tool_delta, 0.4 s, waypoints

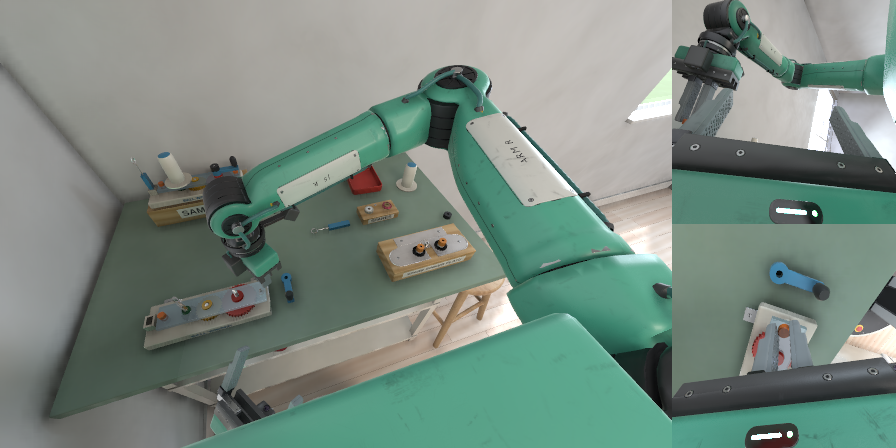R -154 471 271, 0 100 1, 74 1 -68, 13. L -106 449 83, 36 -70 61, 80 -11 -59, 110. Base. Head -17 48. Camera 546, 0 74 67, 100 0 0

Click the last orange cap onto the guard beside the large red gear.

R483501507500499501487 L500500500500500500500 B500501500 E501500
